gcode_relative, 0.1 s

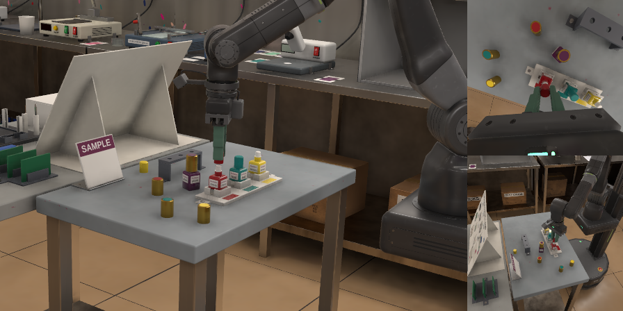R 490 238 898, 0 0 -100, 42 -91 0, 19. Base. Camera -338 1556 1330, 50 -82 -27, -85 -52 4

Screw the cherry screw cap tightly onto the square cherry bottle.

G91 G1 X0.0 Y-0.2 Z-6.7 A0.0 B0.0 C0.0 S13.0
